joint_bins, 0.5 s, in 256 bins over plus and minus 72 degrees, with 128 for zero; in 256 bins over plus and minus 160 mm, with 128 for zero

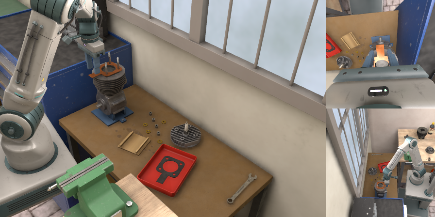R joints 37 23 81 122 -27 57 -130, 383 196 255, 0 0 -100, -15 99 1, 38. Torso joints 502. Base. Camera -38 -881 943, 45 65 -61, 83 -56 2

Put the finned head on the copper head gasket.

150 117 139 114 144 144 130 127 128 128 128 128
